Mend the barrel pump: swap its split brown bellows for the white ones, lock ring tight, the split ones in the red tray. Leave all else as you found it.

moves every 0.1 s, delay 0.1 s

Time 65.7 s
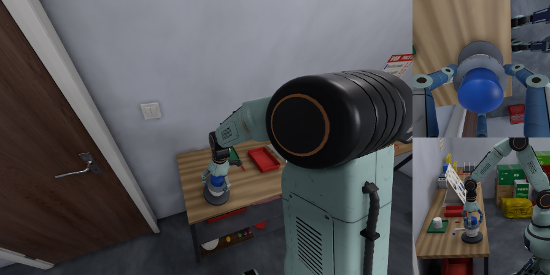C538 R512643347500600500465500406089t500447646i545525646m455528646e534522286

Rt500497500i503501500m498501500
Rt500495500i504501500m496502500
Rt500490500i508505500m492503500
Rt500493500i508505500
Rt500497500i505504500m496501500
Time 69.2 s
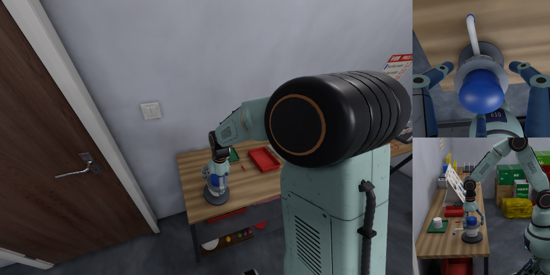C538 R512643348500600500589500455108t500439646i554531647m446531646e534523286

R500500500i496498500m505497500
Ri496498500m505497500
R500500500500500500500i496498500m505497500
Rt500501500i496498500m501499500
Rt500502500i496497500
Rt500503500i496497500
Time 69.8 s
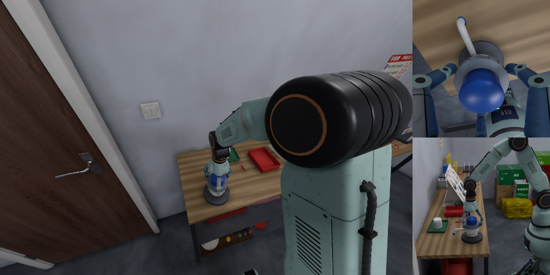C538 R512643348500600500586500450096t500444646i548528647m451528646e534523286

Rt500504500i501500500
Rt500500501i499499500m502499500
Rt500513500i482489498m520489499
Rt500526496i464479491m536479492
Rt500536491i454474483m546474484
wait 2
Ri456474483
hold
R500499501501498500500
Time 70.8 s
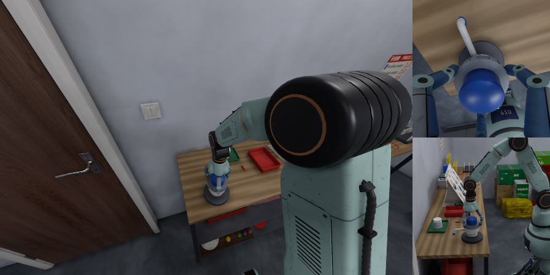C538 R512643348500600500587500450090t500448646i545527647m454527646e534523286

R500499501501486500500
R500499500500472500500
R500499500500460500500
R500499501500451501500
R500499501500448501500
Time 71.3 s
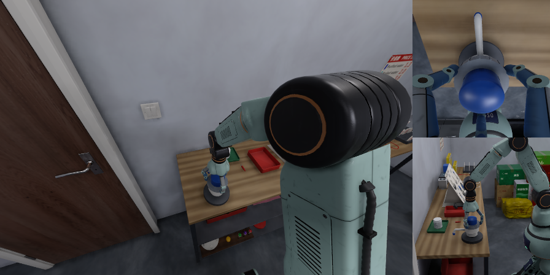C538 R511643348500600500600500496090t500448646i545527647m453527646e534523286

R500499501500448501500
R500499501500448501500
R500499501500447501500
R500499501500447501500
R500499501500448501500i457473484m546477484
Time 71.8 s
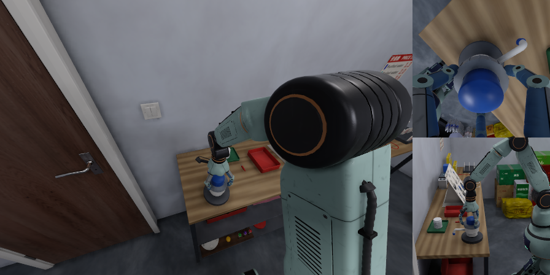C538 R511643348501600500565500576090t500447646i545527646m453526646e534523286

R500499501500447501500
R501499501499447501500
R500499502499447501500
R500499502499447501500
R500499502499447501500
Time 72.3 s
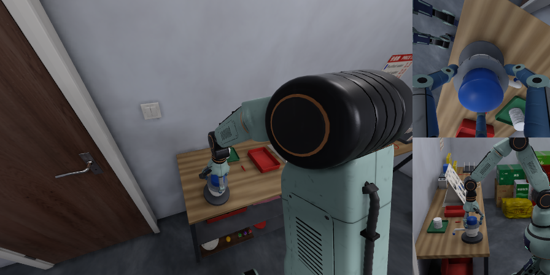C538 R511642347501600501470500596090t500447646i546526646m454526646e534522286

R500499502499447501500
R500499502499448500500
R500499502499447500500
R499499501499447500500
R499499501499448500500
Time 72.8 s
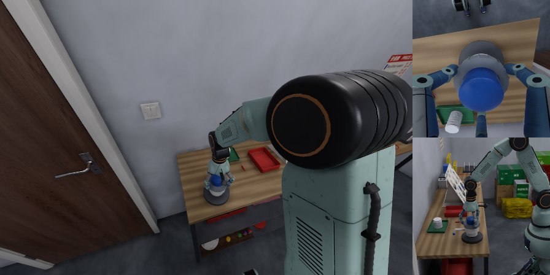C538 R512642348500600501403500526090t500447646i547525647m455527646e534522286

R500498502499448500500i454475483m543476485
R500498502499446500500
R499497501500447500500
R499496501500449500500
R499496501500456500500m542475485
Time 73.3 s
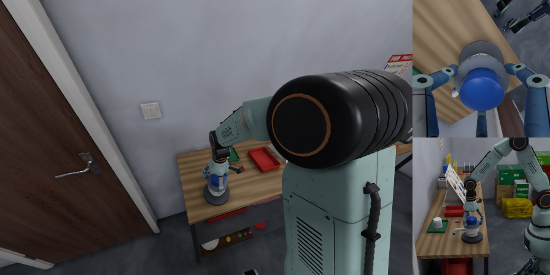C538 R512642347499600500427500432090t500447646i547526647m455527646e535522286

R500497501500466500500
R500499501500480500500
hold
hold
hold
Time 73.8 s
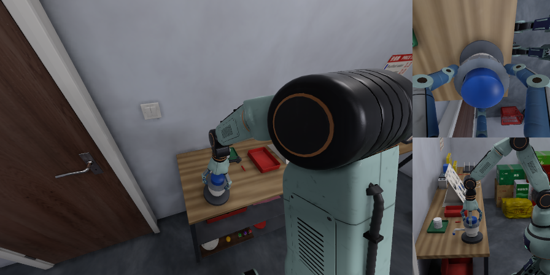C538 R511641348500600500471500404090t500448646i547526647m455527646e535522285

R500490500
R500478501
R501465502
R505458506
R517467519i454475482m543474484
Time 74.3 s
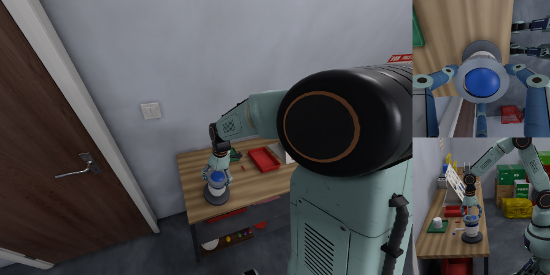C538 R512632348500600500470500405090t500448646i547526647m455527646e537520281

R529484533499501500500
R535497541499502500500
R536505541500502499500
R533515537501502499500
R528526532501502500500
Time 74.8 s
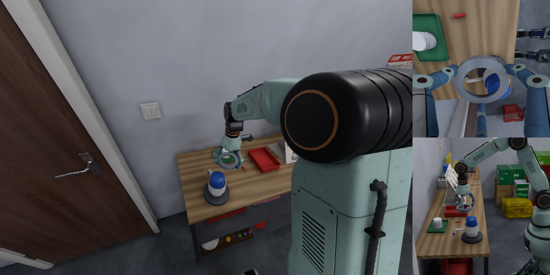C538 R527623365500600499468499405090t500448646i546526647m455527646e540523288

R520540523501502500500
R513550514501502499500
R506554506501502499500
R503555502
R501550500500501500500
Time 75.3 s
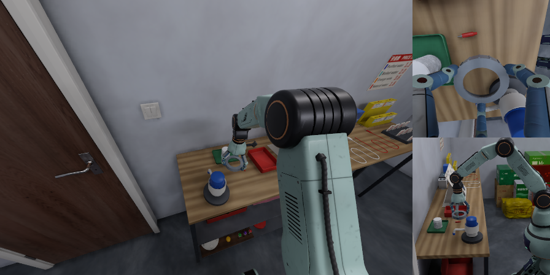C538 R536645376500600500465500406090t500448646i546526647m455527646e541534305

R500541500
R499529499
R499517499t500526495i464481490m534480491
R500507499t500509499i487493499m512493499
R500502500t500499500i501500500m499500500
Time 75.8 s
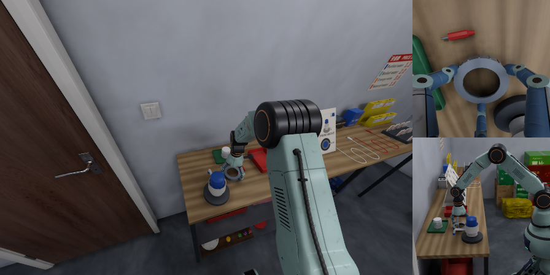C538 R537665377500600499464499407090t500448646i546526647m455527646e541543314

Rt500497500i503502500m498502500
Rt500495500i504502500m497502500
Rt500489500i510506500m491505500
Rt500491500
Rt500495500i505503499m494503500
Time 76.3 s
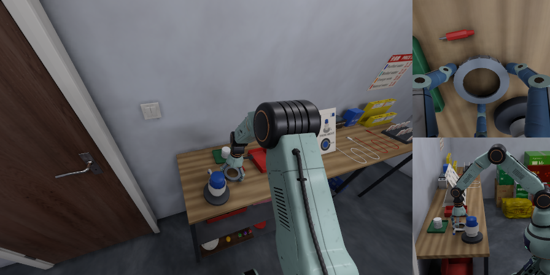C538 R537666377500600500464500407102t500441646i551529647m450530646e541543314

hold
Ri499499500
hold
hold
Ri499500500m500499500
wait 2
R500485500
R500469500
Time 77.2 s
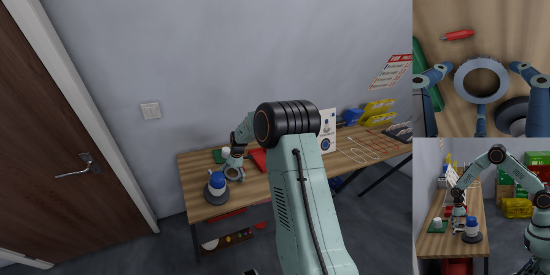C538 R537666377500600500464500407112t500436646i555532647m444532646e541543314

R500457498
R498450498t500506500i495497500m506497500
R496447496500500500500t500512500i489494500m512494500
R494448493i489494500
R490450487t500508500i495497500m505497500
